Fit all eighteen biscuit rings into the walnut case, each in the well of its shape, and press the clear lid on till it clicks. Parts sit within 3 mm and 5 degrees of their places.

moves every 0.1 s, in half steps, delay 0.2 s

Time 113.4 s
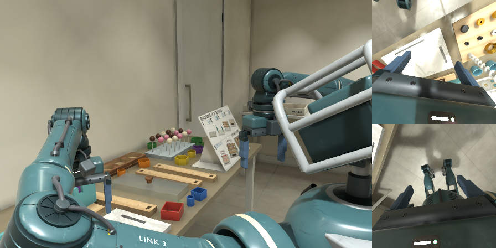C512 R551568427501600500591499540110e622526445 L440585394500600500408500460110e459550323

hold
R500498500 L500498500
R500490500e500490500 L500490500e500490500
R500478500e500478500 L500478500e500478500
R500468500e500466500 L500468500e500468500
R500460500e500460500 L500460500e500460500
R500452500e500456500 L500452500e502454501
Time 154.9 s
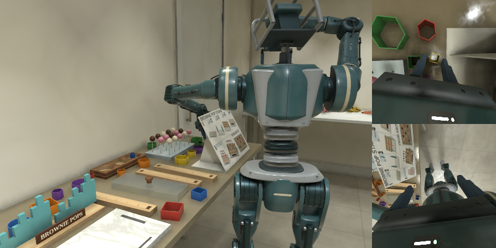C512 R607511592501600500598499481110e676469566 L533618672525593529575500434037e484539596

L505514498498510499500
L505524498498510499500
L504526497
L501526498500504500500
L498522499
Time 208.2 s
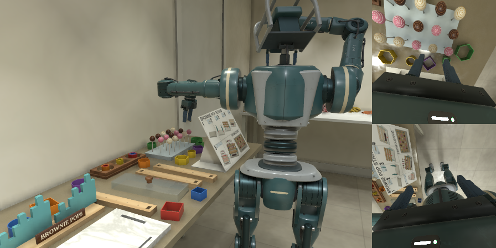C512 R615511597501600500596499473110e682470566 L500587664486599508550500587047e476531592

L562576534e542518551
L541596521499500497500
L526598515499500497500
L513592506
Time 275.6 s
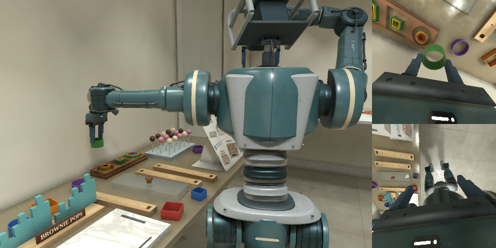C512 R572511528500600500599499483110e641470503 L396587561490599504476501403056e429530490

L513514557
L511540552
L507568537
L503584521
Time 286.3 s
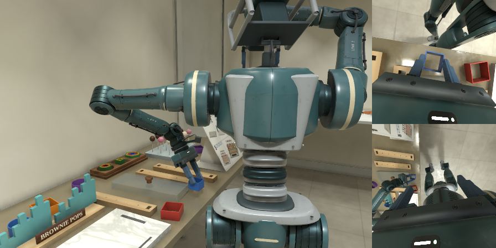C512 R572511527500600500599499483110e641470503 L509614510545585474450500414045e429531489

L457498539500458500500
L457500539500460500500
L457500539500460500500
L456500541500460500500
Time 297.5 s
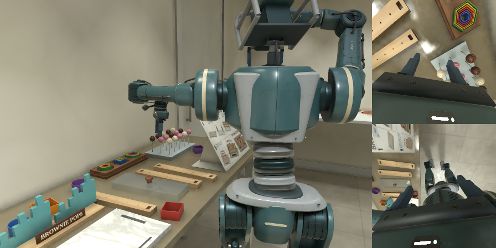C512 R581511545501600500598499483110e651470520 L462593611491600497470500596067e451530540

B565480497
B562481497
L500500500 B556483497
B549485497
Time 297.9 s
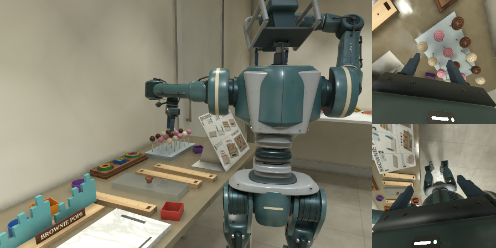C512 R597511573500600500598499482110e664470544 L478594640490599497471500596067e465530566

B540488498
B529491499
B517495499
hold
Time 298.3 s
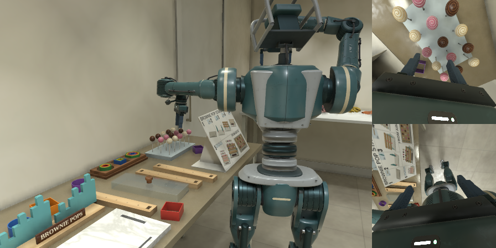C512 R606511589500600500598500481110e674470563 L488594658490599497472501596067e475530587

hold
hold
hold
hold
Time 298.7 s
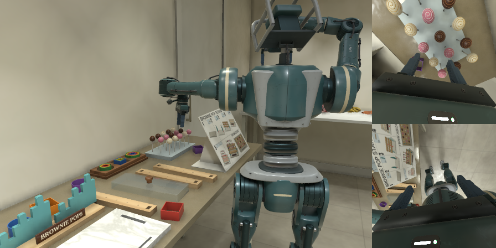C512 R608511593500600500598499481110e677470567 L490593661490599497472500596067e478530591

hold
hold
L514500498
L534500494
L562500491
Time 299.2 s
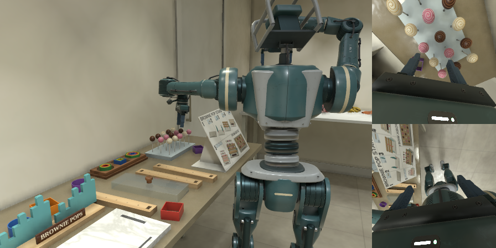C512 R608511593501600500598499481110e677470567 L490594661490599497472500596067e478530591

L581504487
L593520486
L591542485
L572570483501500498500
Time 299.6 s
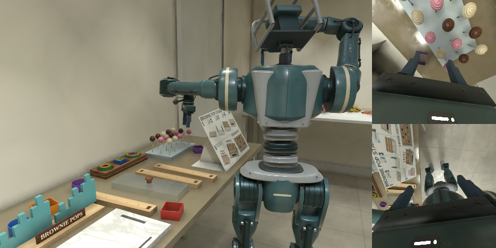C512 R608511593501600500598499481110e677470567 L501594660490599497472500596067e479530593

L549590481
L526588482
L517572484
L508550488e504510502
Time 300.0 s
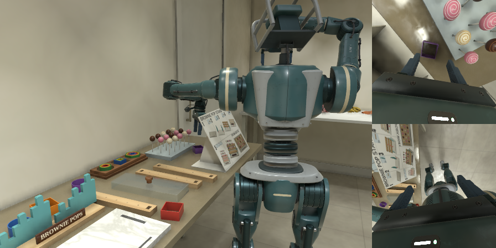C512 R608511593500600500598499481110e677470567 L516607657491600497472500596067e482535597

L503534493
L501516498
hold
hold
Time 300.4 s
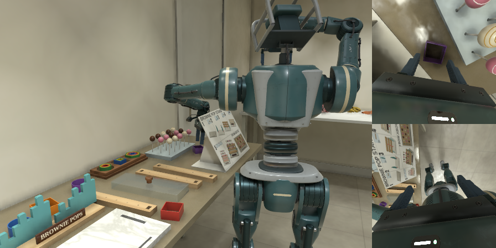C512 R608511593501600500598499481110e677469567 L519618654491600497472500596067e484538598

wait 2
L501506503
L501512503500498500500
L502520501
L500522500
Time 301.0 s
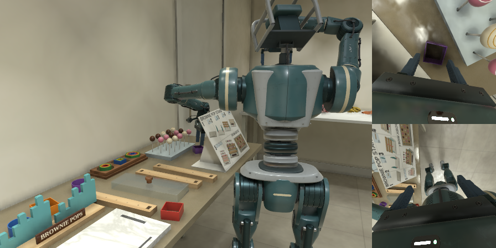C512 R608511593501600500598499481110e677469567 L519619654491600497472500596067e484539598

L500522500
L499518502
L500514500
L500508500
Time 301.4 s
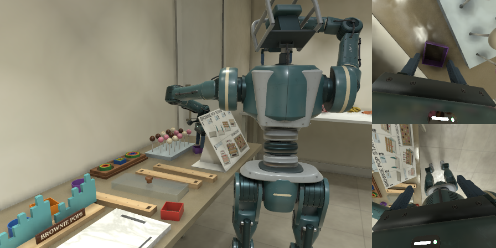C512 R608511593500600500598499481110e677469567 L519624654491600497471500596067e485540599

L500504500
hold
hold
L500500500500500500485
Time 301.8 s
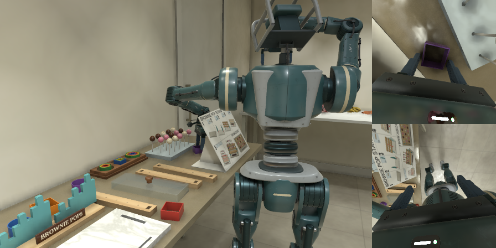C512 R608511593501600500598499481110e677469567 L519626654491600497471500596067e486541599

hold
hold
hold
hold
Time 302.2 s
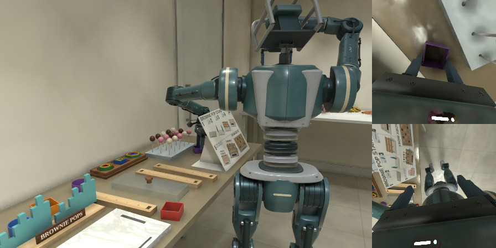C512 R608511593501600500598499481110e677469567 L519626654491600497471500596055e486541599

L500500500500500500496
L500492500
L500478500
L500454500
L500428500
L496408498
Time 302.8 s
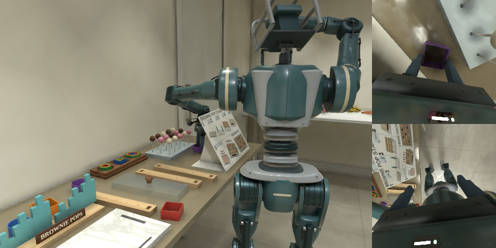C512 R608511593501600500598499481110e677469567 L519623654491600497471500596055e485540599

L493394497500498500500
L480394491500494500500
L466398484498492499500
L445418472498488499500
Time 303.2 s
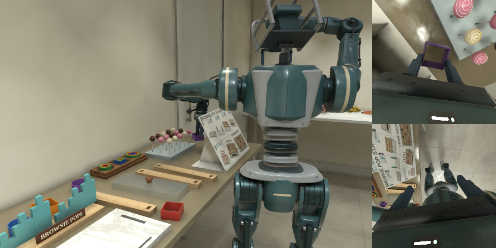C512 R608511593500600500598499481110e677469567 L518603654491600498470500596055e481535595

L423448461499484502500
L408476452499480502500
L400492449500478500500
L399500448500478500500
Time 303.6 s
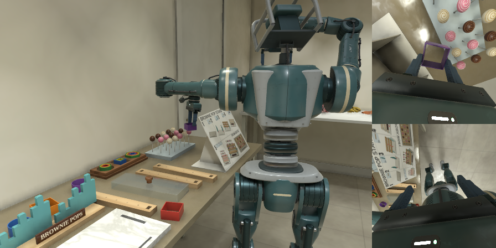C512 R608511593500600500598500481110e677469567 L505589647491600496461500592055e474530586

L398502450500478500500
L400500450500478500500
L400500450498478499500
L400500449500478500500
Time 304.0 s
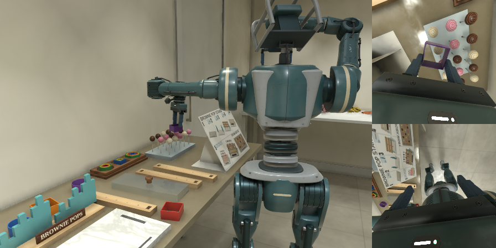C512 R608511593500600500598500481110e677470567 L487588638492600496449500586055e467529570

L400500449499478502500e487502439
Re498502499 L400500449499478502500e493508446
L400500450500478500500
L400500450500478500500
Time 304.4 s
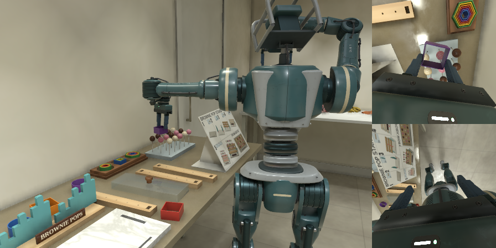C512 R608511593500600500598500481110e677470567 L463588626493600494434500576055e463529556

L399502448499478502500
L398500450499478502500
L400500450500478500500
L403512452500480500500
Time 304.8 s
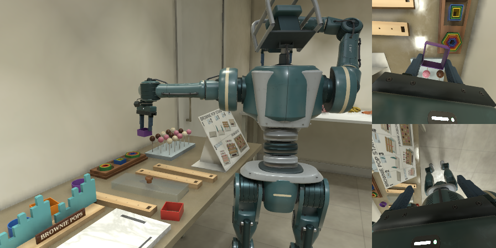C512 R608511593500600500598500481110e676470567 L442588615494600493423500564055e463529547

Re500498500 L409532453499482502500e501506498
L421556461499484502500e502508510
L437578470502488501500e501508521
L453584478501492503500e502508528
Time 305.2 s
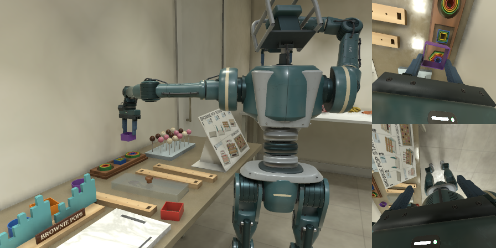C512 R608511593500600500598500481110e677470567 L423592605495600492415500552055e463529545

L467576485499496502500
L480558491
L489540495
L496522498
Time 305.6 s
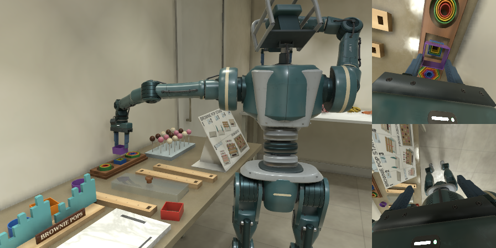C512 R608511593501600500598499481110e677469567 L414609601496600491412500548055e463531550

L500510500
hold
hold
hold
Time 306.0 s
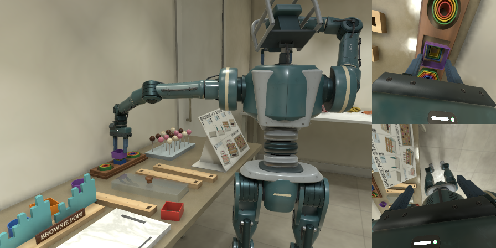C512 R608511593501600500598499481110e677469567 L413613600495600492412500548055e463531554

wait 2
L502504501
L502508501
L501510503
L499510502
L500510500502502501500
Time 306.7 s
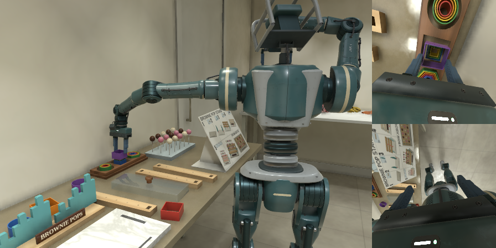C512 R608511593500600500598499481110e677469567 L413614600495600492412500548055e463531554

L500510500
L500510500500500500500
L500510500
L500510500
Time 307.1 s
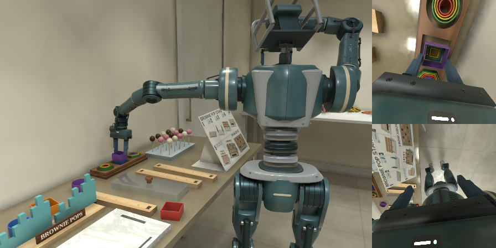C512 R608511593501600500598499481110e677469567 L413616600495600492413499549055e463531555

L500510500
L500510500
L500512500
L500512500
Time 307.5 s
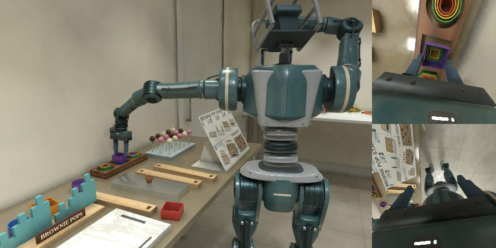C512 R608511593501600500598499481110e677469567 L413618601495600492412500548055e464531557

L500510500
L500510500
L500510500
L499510502
